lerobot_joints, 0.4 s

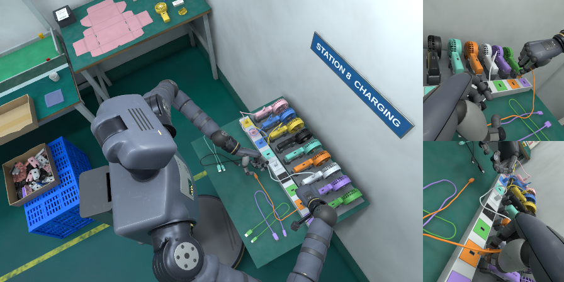R joints 53 36 -74 85 90 -52 -69, 522 -87 97, 21 3 -98, -18 98 0, 0, tips 14 37 125, 18 53 126, 6 45 63, -10 43 56, -22 42 50. L joints 7 53 -59 117 -18 -16 125, 380 66 111, 4 -85 -53, -100 -6 2, 15, tips 17 -26 107, 17 -68 108, 7 -43 74, -10 -40 66, -22 -39 60. Torso joints 815. Base. Camera 234 -307 1224, -1 47 -88, 96 -25 -14
{"right_j1.pos": 53.0, "right_j2.pos": 36.2, "right_j3.pos": -74.2, "right_j4.pos": 85.0, "right_j5.pos": 90.0, "right_j6.pos": -51.9, "right_j7.pos": -69.4, "right_grip.pos": 0, "right_thumb_x.pos": 13.8, "right_thumb_y.pos": 36.5, "right_thumb_z.pos": 125.0, "right_index_x.pos": 18.5, "right_index_y.pos": 53.3, "right_index_z.pos": 126.3, "right_middle_x.pos": 6.1, "right_middle_y.pos": 44.8, "right_middle_z.pos": 62.7, "right_ring_x.pos": -10.0, "right_ring_y.pos": 42.7, "right_ring_z.pos": 55.8, "right_little_x.pos": -21.8, "right_little_y.pos": 41.9, "right_little_z.pos": 50.4, "left_j1.pos": 7.0, "left_j2.pos": 52.9, "left_j3.pos": -58.9, "left_j4.pos": 116.9, "left_j5.pos": -17.7, "left_j6.pos": -15.6, "left_j7.pos": 125.4, "left_grip.pos": 15, "left_thumb_x.pos": 17.3, "left_thumb_y.pos": -25.9, "left_thumb_z.pos": 106.5, "left_index_x.pos": 17.1, "left_index_y.pos": -67.8, "left_index_z.pos": 108.0, "left_middle_x.pos": 6.6, "left_middle_y.pos": -43.3, "left_middle_z.pos": 73.9, "left_ring_x.pos": -9.6, "left_ring_y.pos": -40.2, "left_ring_z.pos": 66.0, "left_little_x.pos": -21.5, "left_little_y.pos": -39.0, "left_little_z.pos": 59.6, "t1.pos": 815.0, "forward.pos": 0.0, "left.pos": 0.0, "turn_left.pos": 0.0}

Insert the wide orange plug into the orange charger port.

{"right_j1.pos": 50.5, "right_j2.pos": 37.4, "right_j3.pos": -73.8, "right_j4.pos": 86.5, "right_j5.pos": 86.9, "right_j6.pos": -46.6, "right_j7.pos": -61.9, "right_grip.pos": 1, "right_thumb_x.pos": 16.9, "right_thumb_y.pos": 54.2, "right_thumb_z.pos": 119.1, "right_index_x.pos": 19.5, "right_index_y.pos": 36.6, "right_index_z.pos": 120.1, "right_middle_x.pos": 6.1, "right_middle_y.pos": 44.8, "right_middle_z.pos": 62.6, "right_ring_x.pos": -10.1, "right_ring_y.pos": 43.0, "right_ring_z.pos": 55.7, "right_little_x.pos": -21.0, "right_little_y.pos": 41.0, "right_little_z.pos": 51.1, "left_j1.pos": 7.0, "left_j2.pos": 52.9, "left_j3.pos": -58.9, "left_j4.pos": 116.9, "left_j5.pos": -17.6, "left_j6.pos": -15.6, "left_j7.pos": 125.4, "left_grip.pos": 15, "left_thumb_x.pos": 17.5, "left_thumb_y.pos": -26.0, "left_thumb_z.pos": 107.2, "left_index_x.pos": 17.1, "left_index_y.pos": -67.0, "left_index_z.pos": 107.9, "left_middle_x.pos": 6.6, "left_middle_y.pos": -43.3, "left_middle_z.pos": 74.0, "left_ring_x.pos": -9.7, "left_ring_y.pos": -40.2, "left_ring_z.pos": 66.0, "left_little_x.pos": -21.7, "left_little_y.pos": -39.0, "left_little_z.pos": 59.3, "t1.pos": 815.0, "forward.pos": 0.0, "left.pos": 0.0, "turn_left.pos": 0.0}
